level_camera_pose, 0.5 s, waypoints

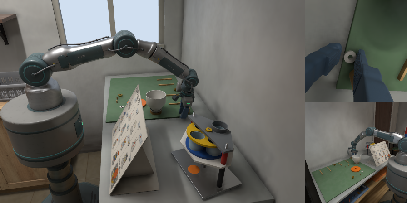R 163 710 1131, -11 97 21, -9 -22 97, 27. Base. Camera 733, -1 49 87, 100 1 0
R541677533489597521491478597027 B500500500

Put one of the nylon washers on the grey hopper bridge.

R541678532488592538493461592027
